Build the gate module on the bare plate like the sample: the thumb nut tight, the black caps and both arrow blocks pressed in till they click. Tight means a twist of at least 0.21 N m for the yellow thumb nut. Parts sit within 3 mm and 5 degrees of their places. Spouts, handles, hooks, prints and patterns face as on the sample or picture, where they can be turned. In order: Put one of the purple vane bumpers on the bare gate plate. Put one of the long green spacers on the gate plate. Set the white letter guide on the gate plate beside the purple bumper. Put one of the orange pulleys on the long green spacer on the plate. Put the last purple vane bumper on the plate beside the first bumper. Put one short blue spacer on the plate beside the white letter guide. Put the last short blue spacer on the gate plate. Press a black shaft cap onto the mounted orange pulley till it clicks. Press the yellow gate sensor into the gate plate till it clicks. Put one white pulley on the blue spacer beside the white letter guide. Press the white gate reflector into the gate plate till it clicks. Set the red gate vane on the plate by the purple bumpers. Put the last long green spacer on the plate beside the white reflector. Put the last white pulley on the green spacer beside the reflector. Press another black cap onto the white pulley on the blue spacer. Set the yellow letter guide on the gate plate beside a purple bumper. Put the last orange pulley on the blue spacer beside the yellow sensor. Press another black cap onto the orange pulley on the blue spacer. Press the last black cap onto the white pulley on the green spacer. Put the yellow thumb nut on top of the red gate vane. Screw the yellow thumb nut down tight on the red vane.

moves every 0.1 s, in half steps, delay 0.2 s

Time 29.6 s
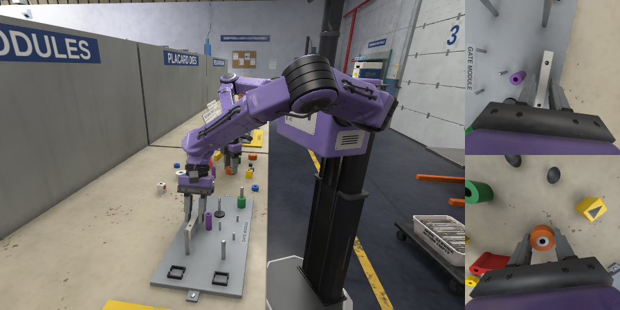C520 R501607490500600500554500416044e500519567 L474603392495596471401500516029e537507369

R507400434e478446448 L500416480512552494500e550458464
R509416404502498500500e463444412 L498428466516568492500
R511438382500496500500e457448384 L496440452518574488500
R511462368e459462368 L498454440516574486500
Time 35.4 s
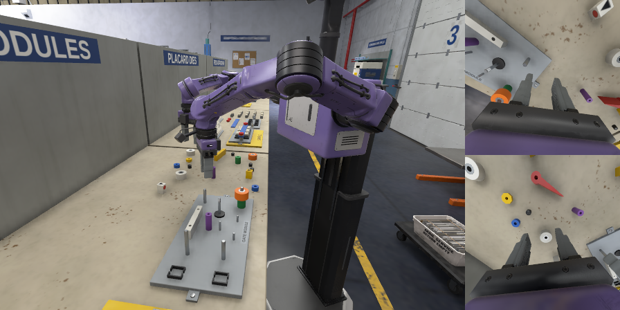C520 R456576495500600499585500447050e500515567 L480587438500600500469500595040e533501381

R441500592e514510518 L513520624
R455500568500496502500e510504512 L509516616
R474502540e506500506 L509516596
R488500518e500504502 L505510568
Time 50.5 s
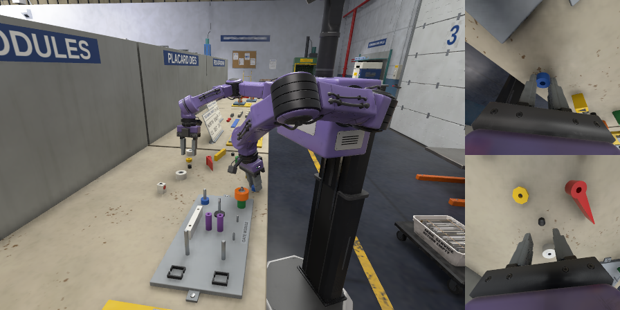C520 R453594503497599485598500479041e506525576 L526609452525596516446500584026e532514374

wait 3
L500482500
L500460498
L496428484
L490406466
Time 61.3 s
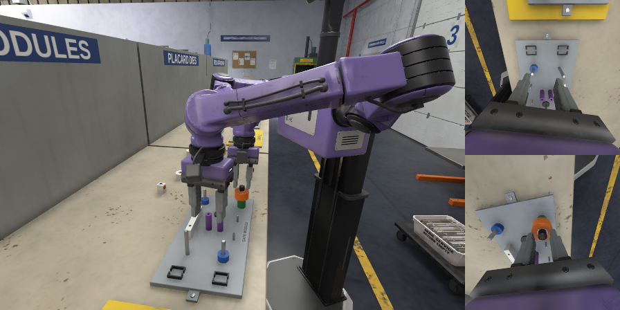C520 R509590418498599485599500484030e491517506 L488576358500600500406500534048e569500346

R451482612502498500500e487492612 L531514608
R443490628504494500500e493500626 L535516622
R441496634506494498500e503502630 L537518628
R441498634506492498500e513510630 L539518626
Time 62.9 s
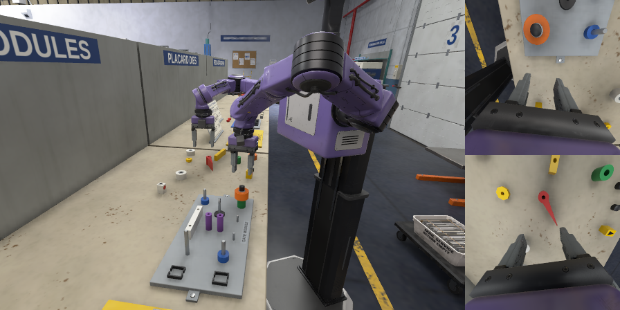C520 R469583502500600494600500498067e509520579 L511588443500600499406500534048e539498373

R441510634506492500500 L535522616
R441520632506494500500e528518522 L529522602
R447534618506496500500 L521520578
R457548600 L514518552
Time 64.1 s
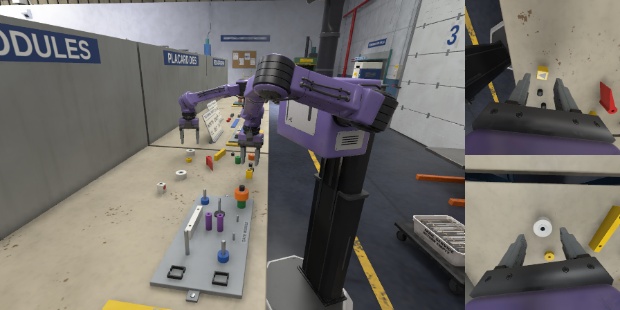C520 R448595547500600500600500505067e520526588 L521595478500600500406500534048e526505402

L502552498
L502556498
R500500500 L502546498e494522512
L500530500e498510512
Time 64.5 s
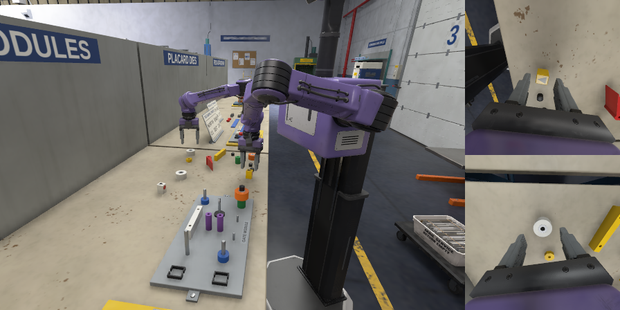C520 R448595547500600500600500505067e520526588 L521602478500600500406500535048e525508403

L500516500
L500506500
hold
L500500498500500500460
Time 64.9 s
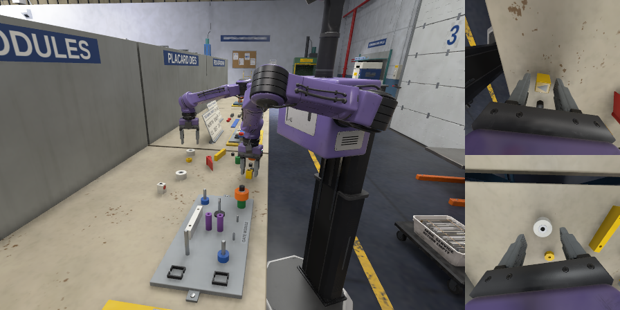C520 R448595547500600500600500505067e520526588 L521607478500600500406500535048e524511405

L500500498500500500460
L500500500500500500460
L500500500500500500490
L500500500500500500490
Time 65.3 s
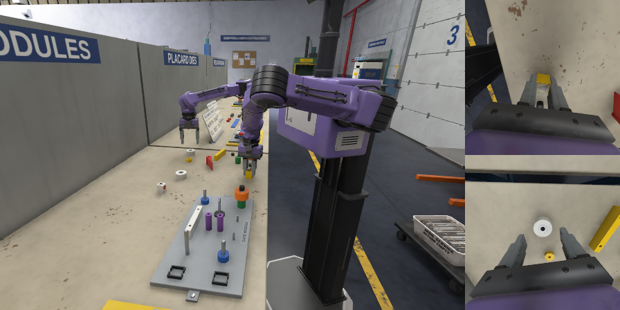C520 R448595547500600500600500505067e520526588 L521607478500600500406500535025e524511405

L500500500500500500490
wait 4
L502482500
L500460496500502500500
L498426486500508500500
L494402470500518500500
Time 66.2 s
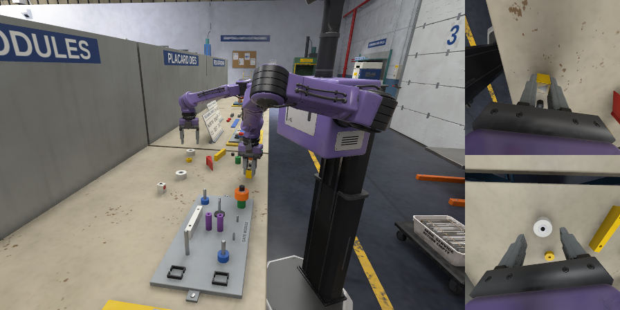C520 R448595547500600500600500505067e520526588 L521606478500600500406500535025e524511405

L488398442500538500500
L481410414500558500500
L477434392498572500500
L473454382498578500500
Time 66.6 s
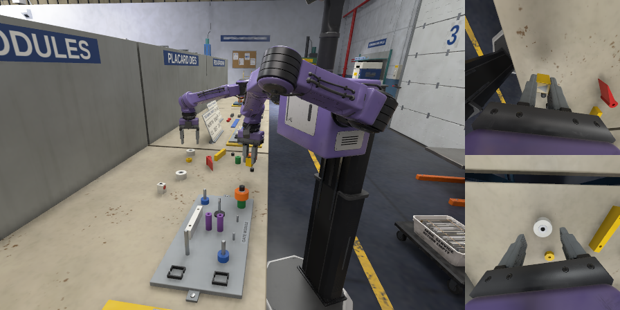C520 R448595547500600500600500505067e520526588 L520589471499600500413499550025e528501397

L473476378498580500500
L471488378498580500500
L473496376498582500500
L471498374498582500500
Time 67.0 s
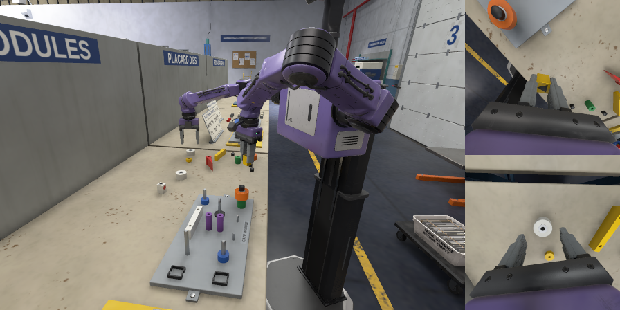C520 R448595547500600500600500505067e520526588 L515581450499600501447499585025e537495377

L471500374498582500500
L471500374498580500500
L473500374498580500500
L473500374498580500500
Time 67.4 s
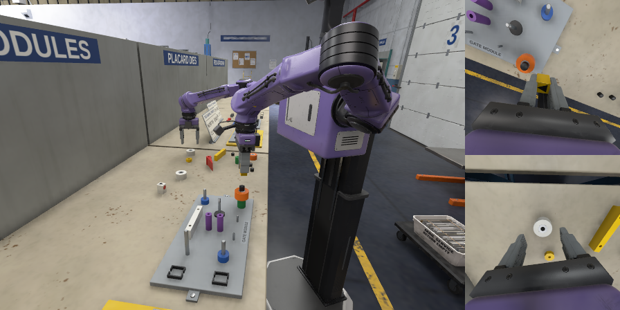C520 R448595547500600500600500505067e520526588 L511580427500600501497499600025e550495361

L473502374498582500500
L471502374498582500500
L471502374498580500500
L471500372498580500500
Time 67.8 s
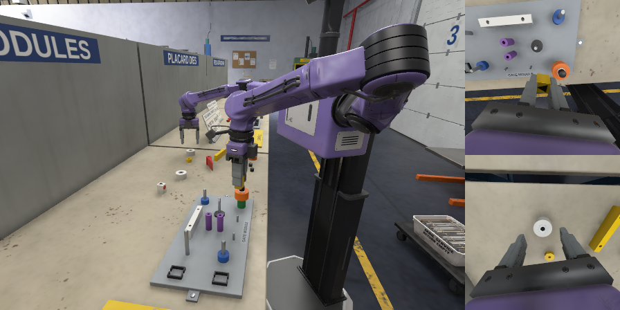C520 R448595547500600500600500505067e520526588 L506580404500600501546499589025e563496350

L471502372498580500500
L471504374498582500500
L471510374498582500500
L471518374498580500500
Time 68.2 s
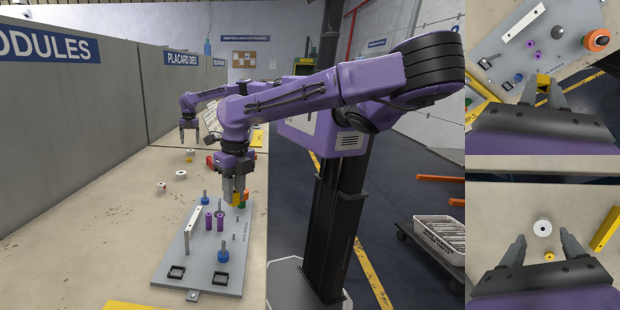C520 R448595547500600500600500505067e520526588 L501580380500600501584499554025e572499345

L473534376498578500500
L475552384498574500500
L481572406498556502500
L485582434498536502500
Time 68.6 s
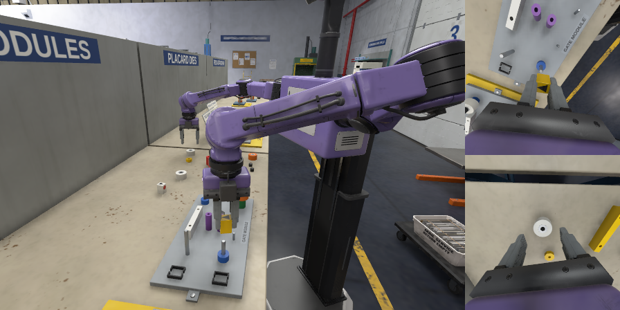C520 R448595547500600500600500505067e520526588 L497585358501600501600499506025e575502343

L492572464498518502500
L496550486
L500526498
L500510500
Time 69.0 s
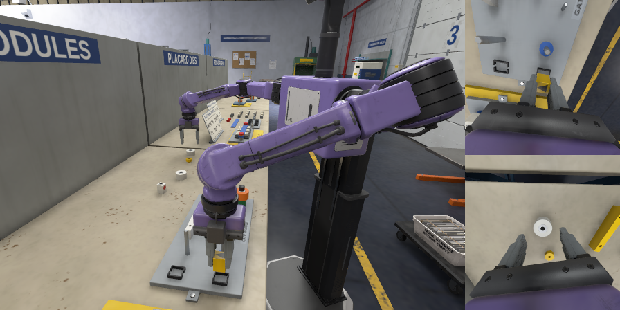C520 R448595547500600500600500505067e520526588 L495598346500600501599500484025e571508342

hold
hold
hold
R500518500 L502506498
R502536500 L504512498
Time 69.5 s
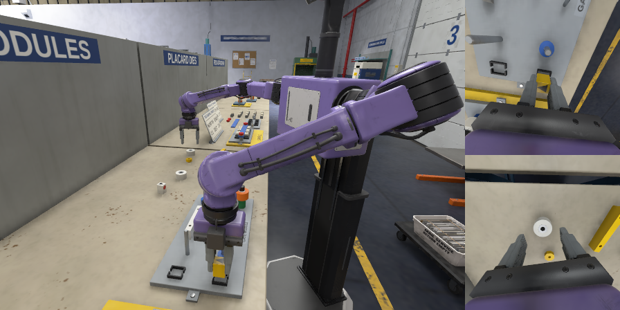C520 R448595547500600500600500505067e520526588 L495600346500600500599500484025e571509342

R502558500 L504516498
R500564500 L502518500
R500554500 L500520500
R500536502500500500460 L500522500
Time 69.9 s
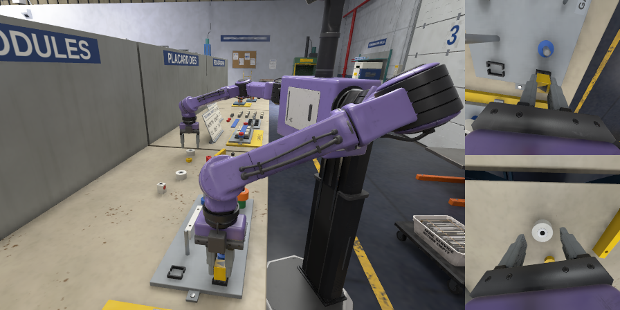C520 R448602547500600500600500505067e519527587 L495602346500600500599500484025e571510342

R500518500500500500460 L500520500
R500508500500500500460 L502524500
R500506498500500500490 L502528500
R498506498500500500490 L502530500
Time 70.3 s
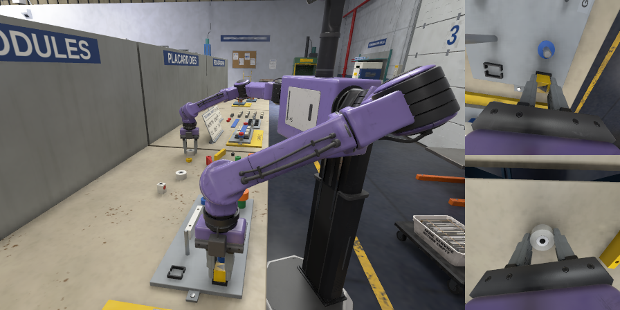C520 R448608547500600500600500505043e518528586 L495604346499600500599501484025e570511342

R498506498500500500490 L500528500500500498500
hold
hold
hold
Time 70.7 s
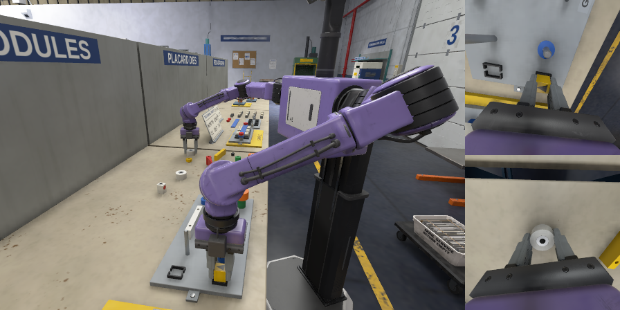C520 R448608547499600500600501505043e517528586 L495605346500600500599500484025e569511342

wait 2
L502518500
L502506500
L500502500
L500498500
hold
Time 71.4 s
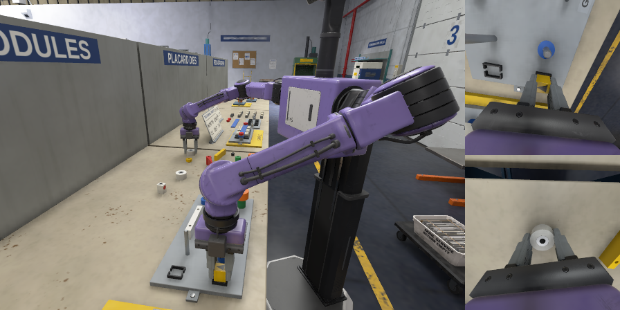C520 R448608547500600500600500505043e518528586 L495605346500600500599500484025e569511342

hold
R500506500500500500500 L500496500500500498514
hold
L500498500
hold
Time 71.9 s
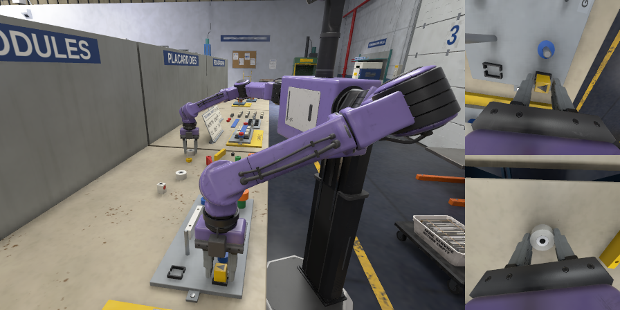C520 R448608547500600500600500505043e518528586 L495604346500600500599500484039e570511342

R500504500 L498500502
R500488500 L498484502
R500466498 L498466502
R504428482 L500444500500492502500
R510404458 L502432500500482500505
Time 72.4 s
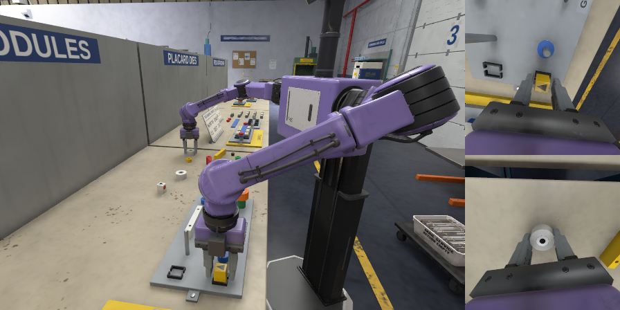C520 R448608547500600500600500505043e518528586 L495603346501600500599499484039e570510342

R519406420 L502436502500460500500
R525424388500498500500 L498448504500442500500
R529452366e454488468 L496458506500428500500
R531472356 L494460508500424500500
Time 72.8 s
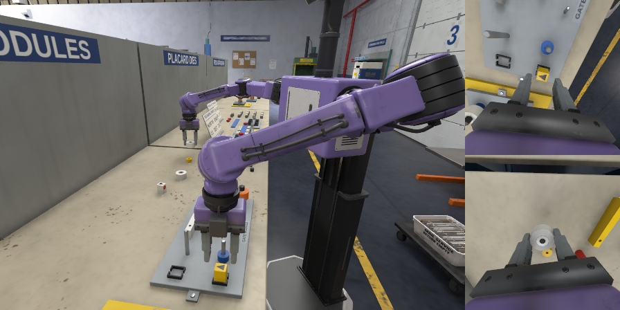C520 R450593540500600500600500505043e518525587 L495592346500600500600500496044e573506342

R533488352500498498500 L492460512502424500500
R535494352 L492462516502426500500
R535498354500498500500e435486427 L490464518500426500500
R533498354498498500500e435490415 L488468522500424500500
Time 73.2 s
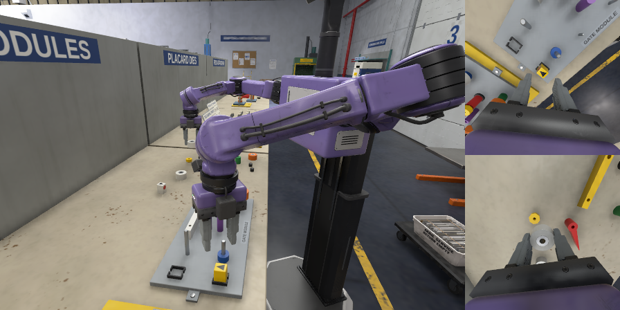C520 R456586515500600500600500506043e509522579 L494584348500600500591500542044e574503343

R533500352498496500500e437488403 L484474528500424500500
R531500352e441488394 L482478532500428500500
R533500352e449490390 L480486534500444500500
R533498352e457494384 L480492532502462500500
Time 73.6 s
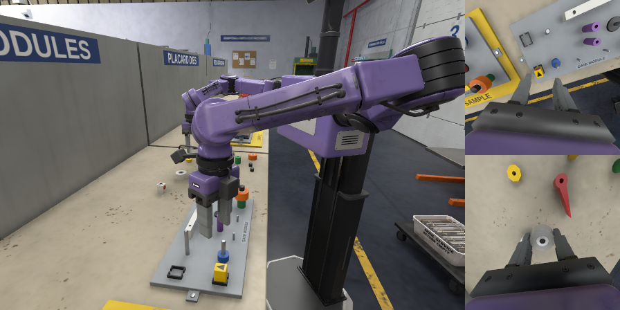C520 R463586487500600501600499507043e497519563 L492578352500600500560500580044e572501344

R533500352498498502500e465496374 L488498522502482500500
R531500352e475498368 L494498510
R531500352498498500500e487500368
R533502354498498500500e499502368 L502500500500500500500
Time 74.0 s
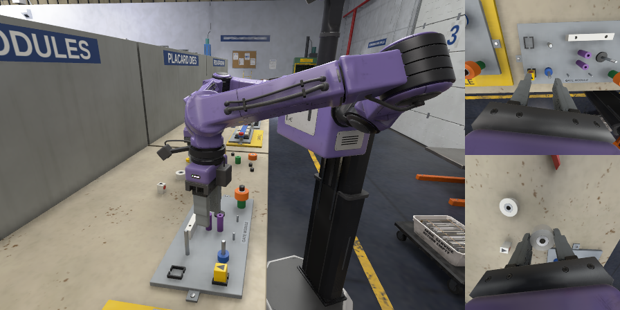C520 R470586460500600501600500508043e489517540 L488576357500600500536500593044e568500346

R529506368e507512374 L502500500
R525508388
R515514424
R506518458
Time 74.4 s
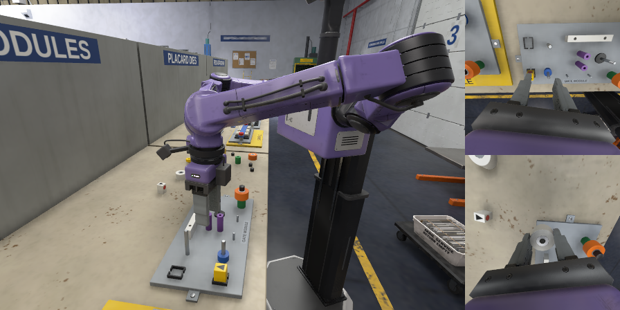C520 R477587434500600501600499510043e488518515 L488576357500600500535500594044e568500346

R500514486
hold
hold
hold
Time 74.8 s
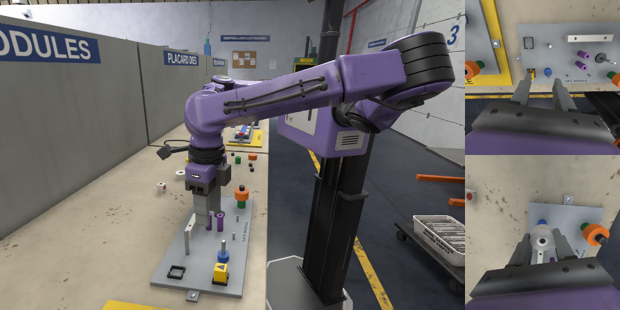C520 R479590423500600500600500510043e490520505 L488576357500600500535500594044e568499346

hold
R498504500
R498510500
R500516500
R500522500
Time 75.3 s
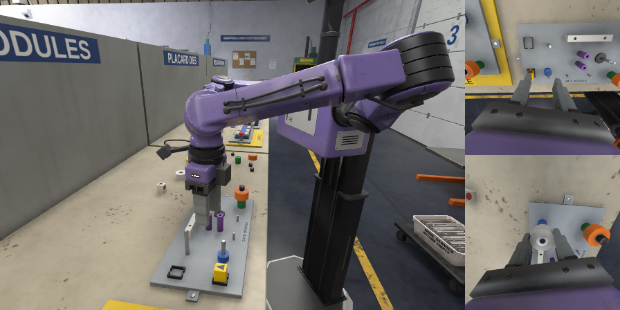C520 R479590423500600500600500510043e490520505 L488576357500600500535500594044e568499346

R500538500e500524500
R500552500e500534496 Le500496502
R500548500
R500530500
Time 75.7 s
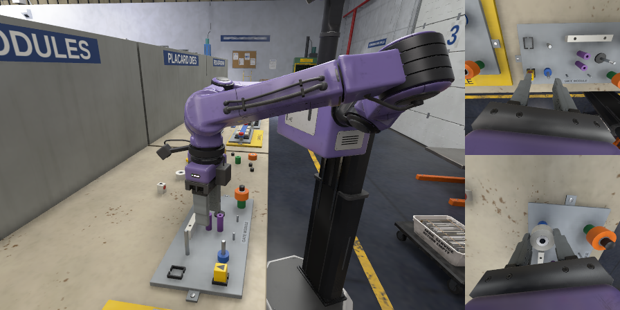C520 R479595423500600500600500510043e490522505 L488576358500600500535500594044e568500346

hold
hold
hold
hold
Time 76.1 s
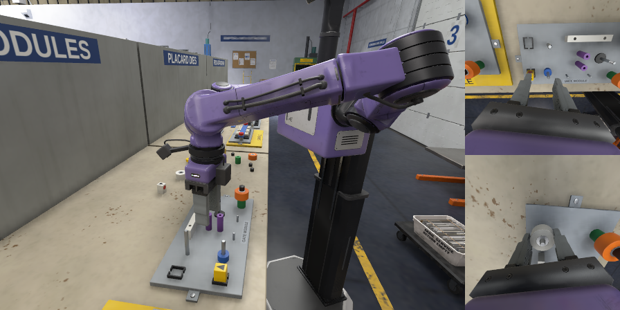C520 R479601423500600500600500510043e491526504 L488576358500600500535500594044e568499347

R500502500500500500515
hold
hold
hold
hold
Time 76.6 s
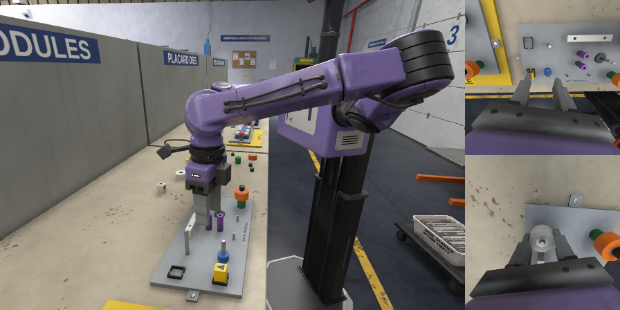C520 R479601423500600500600500510043e491526504 L488576358500600500535500594044e568499347

hold
R500498502
hold
hold
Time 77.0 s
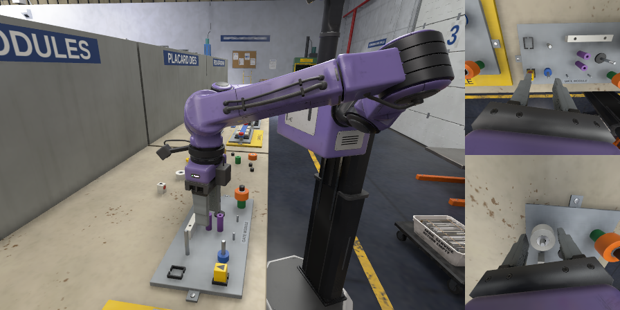C520 R479601423500600500600500510058e491527504 L488576358500600500535500594044e568499347

R500488500 L494502512
R500470502500500500489 L486506528
R500450522 L470512558500500504500
R500440552500498500500e488464556 L453516586502500506500
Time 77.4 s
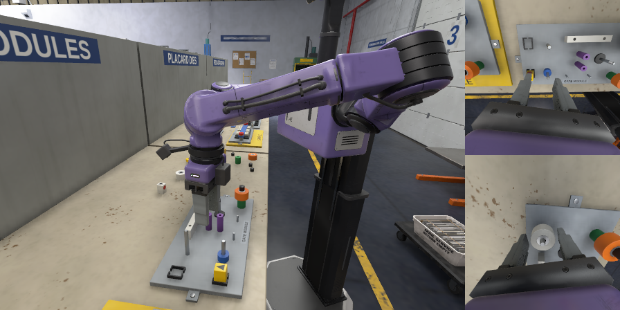C520 R479600423500600500600500510056e491526504 L487576359500600500535500594044e568499347

R497450590500496500500e483470592 L439522610504500510500
R497470622500494500500e487478622 L431524625506500512500
R497486644500492500500e497482640 L427526631506500514500
R499496652502490498500e509490646 L427526633506500514500
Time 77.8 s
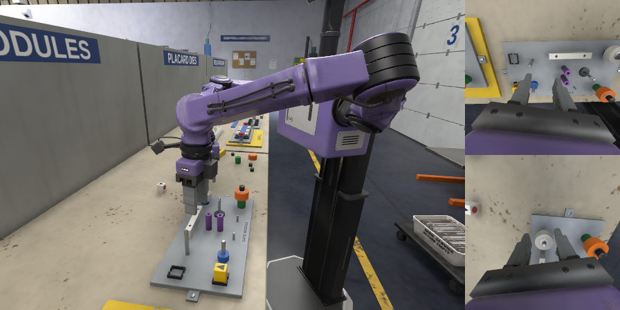C520 R478591434499600500599501511047e488520513 L478579374496600502535500594044e559499351

R499496650502490498500e521498644 L427524631506500514500
R499500650502490498500e533504640 L429524631506500516500
R499502650502490498500e547508640 L429526631506500516500
R499502652502490500500e561512636 L427526631506500516500
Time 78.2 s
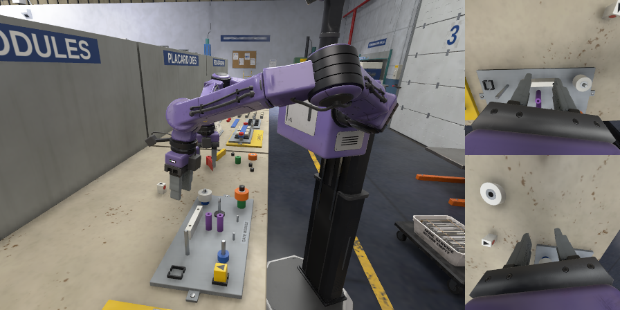C520 R477589461499600499599501517047e489518540 L464584398488599505535500594044e545503361

R499502650502492500500e573512629 L425526631508500514500
R499506650502492500500e583518619 L427526631508500514500
R499512644502492498500e589524607 L429524625506500514500
R499516634502492498500 L435522617504500514500
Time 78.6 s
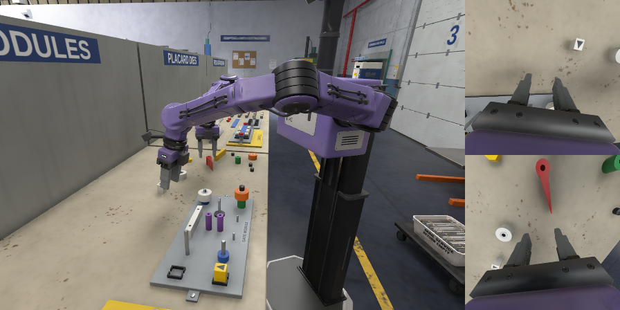C520 R476590489499600499597501523047e498520566 L450589422480598508536499593044e532509376

R499524606 L447518596
R499526572 L461512570502500506500
R500522536502498500500 L476506538
R500512514
